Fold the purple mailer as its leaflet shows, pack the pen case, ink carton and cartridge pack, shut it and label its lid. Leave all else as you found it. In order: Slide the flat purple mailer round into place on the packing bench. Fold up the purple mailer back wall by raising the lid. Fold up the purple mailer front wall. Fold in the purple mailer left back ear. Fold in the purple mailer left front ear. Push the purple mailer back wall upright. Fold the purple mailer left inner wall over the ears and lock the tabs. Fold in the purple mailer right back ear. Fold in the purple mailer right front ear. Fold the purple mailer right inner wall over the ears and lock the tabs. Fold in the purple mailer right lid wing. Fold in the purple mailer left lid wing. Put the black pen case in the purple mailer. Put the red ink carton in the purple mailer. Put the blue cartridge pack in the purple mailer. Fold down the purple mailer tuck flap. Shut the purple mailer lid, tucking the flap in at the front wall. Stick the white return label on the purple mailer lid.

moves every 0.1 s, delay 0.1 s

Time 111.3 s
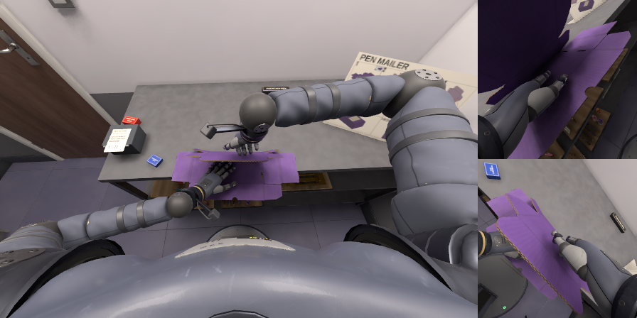C560 R504607311510591459479542589000t565596579i523581605m505586611r487579606l468569591e585554318 L481658306520597511455520413049t568412586i534355594m506343598r477353594l451376582e384603255 E497560

R499457509498500500500e500477500
R500464523 Lr500510512
R501472533500500500500
R501481537503500500500
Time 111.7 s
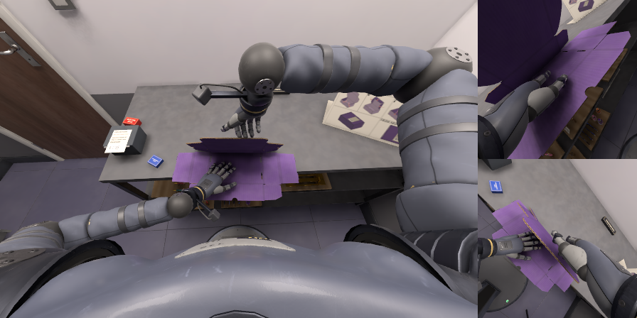C560 R504591317510590458480543588000t565596579i523581605m505584611r487579606l468569591e585544319 L481659306520597511455520413049t568412586i534355594m506343597r477352593l451376582e384603255 E497560

R501489538505500501500
R501495538507500502500
R501499538508500502500 Lm500502502
R501503535507500501500
